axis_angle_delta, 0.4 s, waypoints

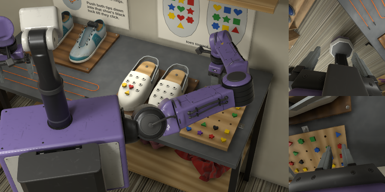R 452 -573 65, 0 1 -100, 82 -57 -1, 29. L 439 175 247, 0 0 -100, 0 -100 0, 94. Base. Camera -782 -146 1263, 71 -8 -70, -15 -99 -4

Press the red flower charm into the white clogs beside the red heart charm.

right position: -0.2 -1.8 -4.8; rotation: -0.98 -0.17 -0.03 0.5
left position: 0.0 0.0 0.0
base: 0.0 0.0 0.0
